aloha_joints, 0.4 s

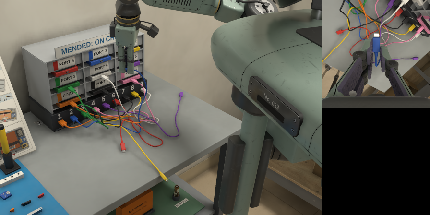R joints 27 116 -70 103 109 -101 17, 642 221 231, 19 -2 -98, 88 -43 18, 12. Torso joints 617. Base. Camera -392 490 737, 80 -29 -52, -33 -94 2
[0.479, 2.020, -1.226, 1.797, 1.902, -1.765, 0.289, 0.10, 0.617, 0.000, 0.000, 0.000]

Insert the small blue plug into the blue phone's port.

[0.388, 1.964, -1.299, 1.596, 1.825, -1.729, 0.836, 0.00, 0.616, 0.000, 0.000, 0.000]
